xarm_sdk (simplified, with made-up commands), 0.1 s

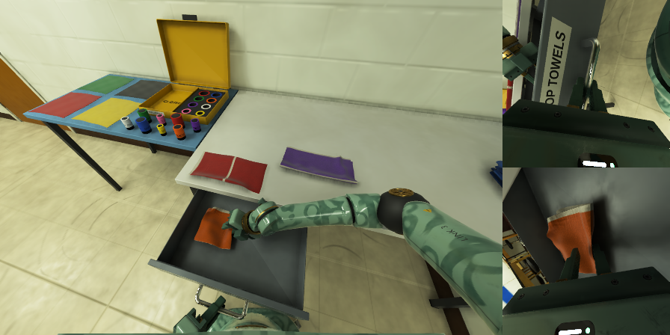R 404 79 710, 17 61 -77, -20 -75 -63, 26. L 195 87 697, 66 -55 -51, -53 14 -84, 12. Base. Head 0 49. Camera 174 0 1299, 66 0 -75, 0 -100 0
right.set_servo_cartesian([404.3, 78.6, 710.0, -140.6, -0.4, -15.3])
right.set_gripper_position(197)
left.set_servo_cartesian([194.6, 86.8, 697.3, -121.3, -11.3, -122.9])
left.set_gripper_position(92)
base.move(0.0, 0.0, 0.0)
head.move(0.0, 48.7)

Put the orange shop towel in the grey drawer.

right.set_servo_cartesian([404.1, 75.6, 714.5, -140.6, -0.4, -15.4])
left.set_servo_cartesian([194.8, 86.8, 697.0, -121.3, -11.3, -122.9])
left.set_gripper_position(0)
base.move(-0.2, 0.1, 0.0)
head.move(-0.1, 48.6)
